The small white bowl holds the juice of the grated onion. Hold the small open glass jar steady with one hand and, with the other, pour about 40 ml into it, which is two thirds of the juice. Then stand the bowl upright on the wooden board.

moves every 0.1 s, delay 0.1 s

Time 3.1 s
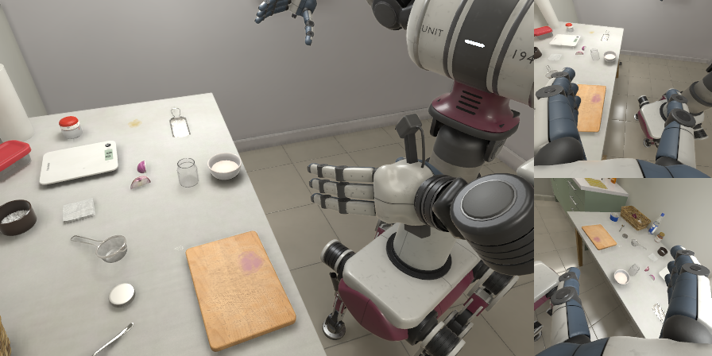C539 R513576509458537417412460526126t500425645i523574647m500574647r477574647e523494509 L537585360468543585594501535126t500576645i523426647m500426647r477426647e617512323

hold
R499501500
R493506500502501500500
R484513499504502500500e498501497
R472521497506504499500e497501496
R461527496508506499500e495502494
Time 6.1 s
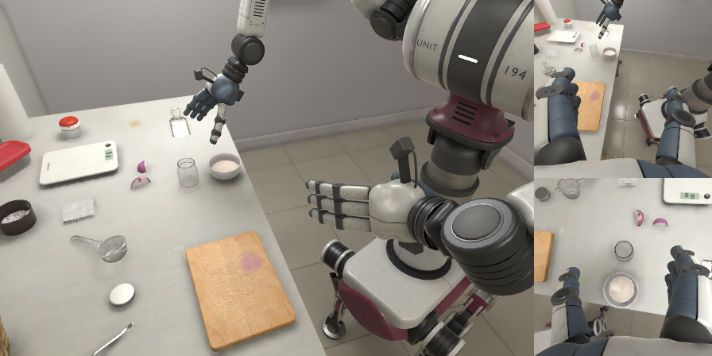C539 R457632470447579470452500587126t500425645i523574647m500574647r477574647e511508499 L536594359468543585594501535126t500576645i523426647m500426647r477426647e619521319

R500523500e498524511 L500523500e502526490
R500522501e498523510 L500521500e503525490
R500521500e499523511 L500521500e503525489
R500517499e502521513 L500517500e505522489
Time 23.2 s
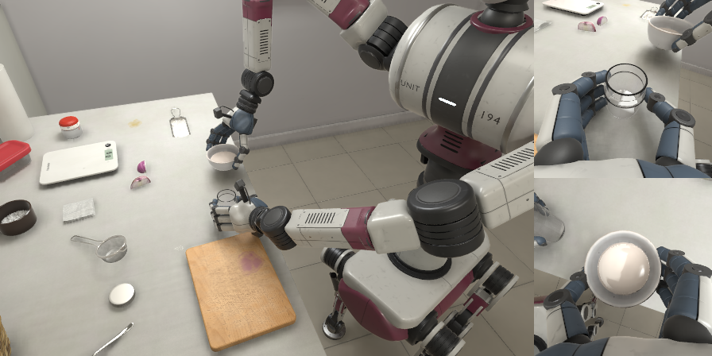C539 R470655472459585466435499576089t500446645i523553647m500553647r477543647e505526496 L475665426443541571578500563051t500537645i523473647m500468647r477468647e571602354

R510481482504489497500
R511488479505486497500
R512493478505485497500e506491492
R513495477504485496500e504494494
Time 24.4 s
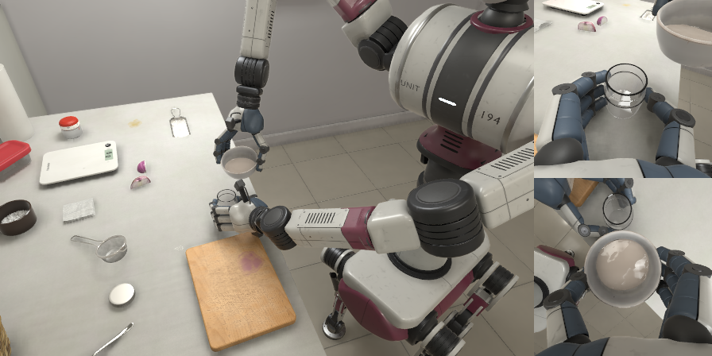C539 R483646450486594468407498537089t500446645i523553647m500553647r477543647e511519496 L475665426443541571578500563051t500537645i523473647m500468647r477468647e571602354

hold
hold
hold
hold
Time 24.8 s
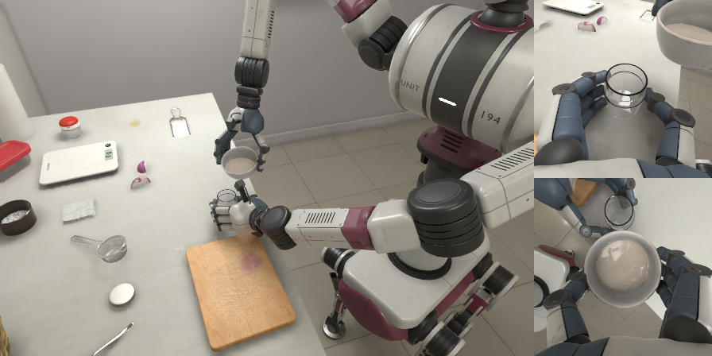C539 R483646450486594468407498537089t500446645i523553647m500553647r477543647e511519496 L475665426443541571578500563051t500537645i523473647m500468647r477468647e571602354

hold
hold
hold
hold
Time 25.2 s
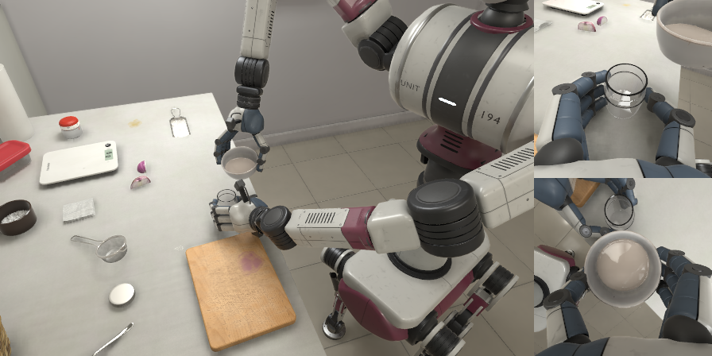C539 R483646450486594468407498537089t500446645i523553647m500553647r477543647e511519496 L475665426443541571578500563051t500537645i523473647m500468647r477468647e571602354

hold
hold
hold
hold
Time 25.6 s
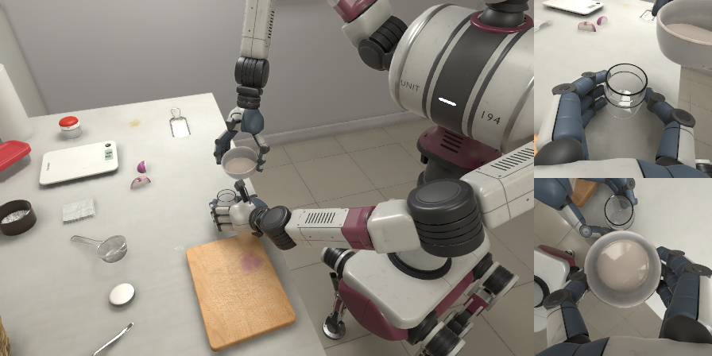C539 R483646450486594468407498537089t500446645i523553647m500553647r477543647e511519496 L475665426443541571578500563051t500537645i523473647m500468647r477468647e571602354

hold
hold
hold
R498503494505499498500
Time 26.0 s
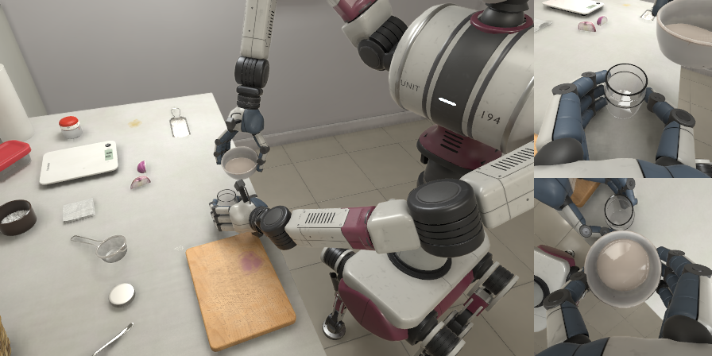C539 R483646450486594468407498537089t500446645i523553647m500553647r477543647e511519496 L475665426443541571578500563051t500537645i523473647m500468647r477468647e571602354

R495505487509499496500
R493503483513500495500
R493498482515500494500
R494494482515500494500
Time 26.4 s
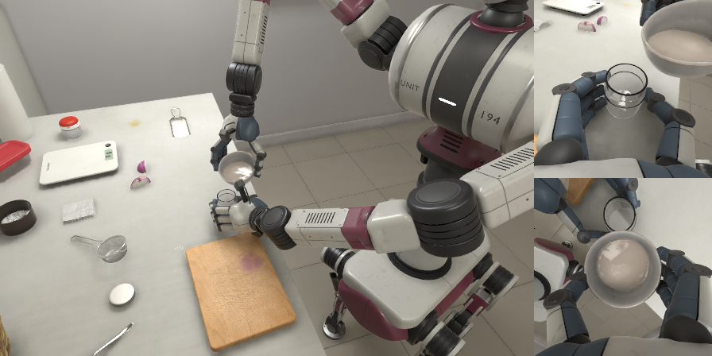C539 R481648445491598482407499536089t500446645i523553647m500553647r477543647e508522493 L475665426443541571578500563051t500537645i523473647m500468647r477468647e571602354

R494494485514500494500
R496496489514500495500
R497497493513500495500e493507478
R499498496509499496500
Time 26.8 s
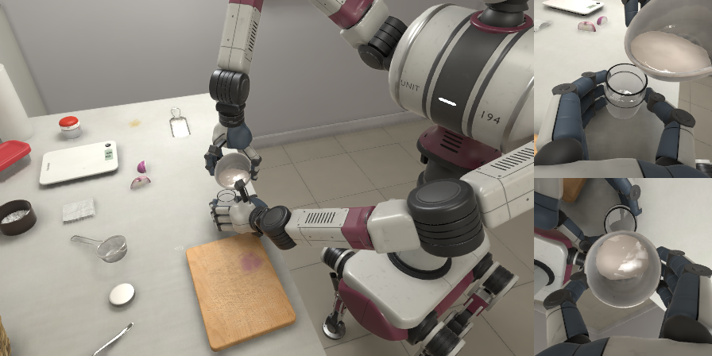C539 R480646440500600503407499536089t500446645i523553647m500553647r477543647e504525483 L475665426443541571578500563051t500537645i523473647m500468647r477468647e571602354

R499499499505499498500
R500499499503500499500
R500498498503500499500
R499499499504500498500
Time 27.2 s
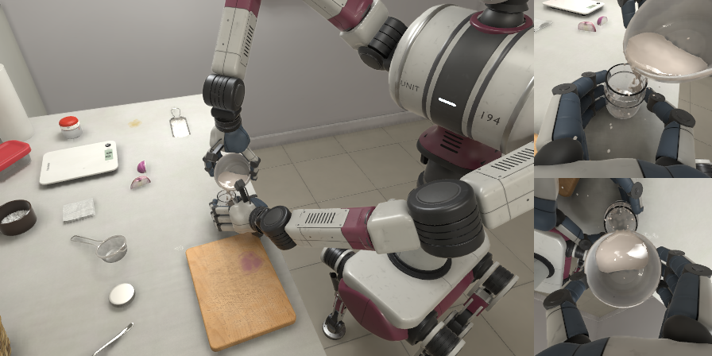C539 R479645439503599511406499535089t500446645i523553647m500553647r477543647e503527478 L475665426442541571578500563051t500537645i523473647m500468647r477468647e571602354

R499499499504500498500
R500499499504500499500
R500499499504500499500
R500499498504500498500
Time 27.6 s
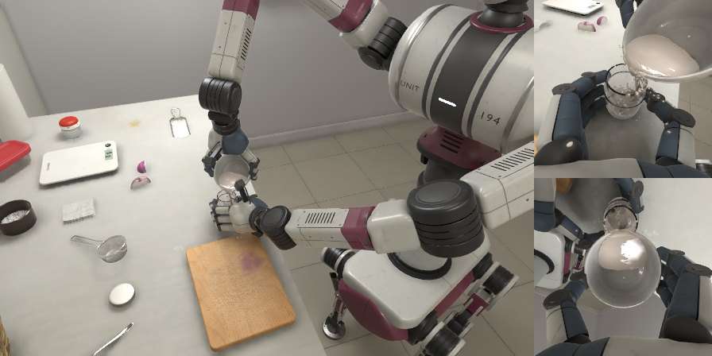C539 R479645439505598517406499535089t500446645i523553647m500553647r477543647e502527475 L475665426443541571578500563051t500537645i523473647m500468647r477468647e571602354

R499499498504500498500
R499499499505500498500
R499499499505500498500
R499499498505500498500
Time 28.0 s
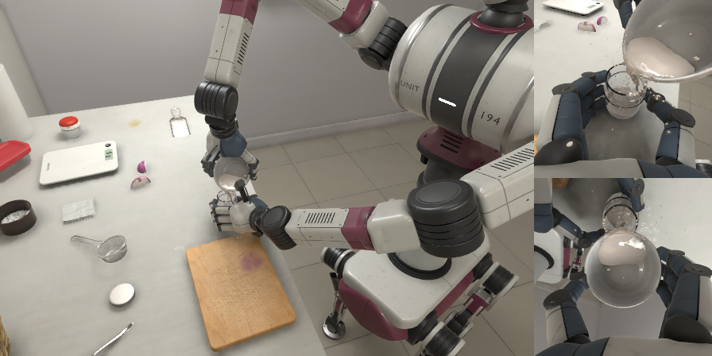C539 R479645438508597523406500535089t500446645i523553647m500553647r477543647e501529471 L475665426443541571578500563051t500537645i523473647m500468647r477468647e571602354

R499499498505500499500
R499499498505500498500
R499499498505500498500
R499499498506500498500
